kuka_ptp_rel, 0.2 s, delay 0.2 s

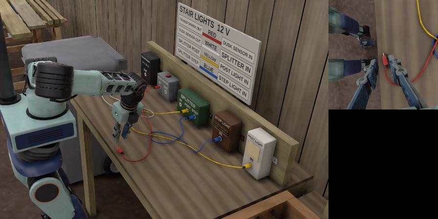R joints 102 68 78 138 -61 60 -79, 269 -102 928, -5 34 -94, 98 18 1, 28. Torso joints 425. Base. Camera -215 -1240 1778, 44 74 -51, 87 -49 3

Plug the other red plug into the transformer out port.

PTP_REL {A1 -2.02, A2 1.78, A3 -4.39, A4 -0.43, A5 -4.10, A6 -2.06, A7 0.66}
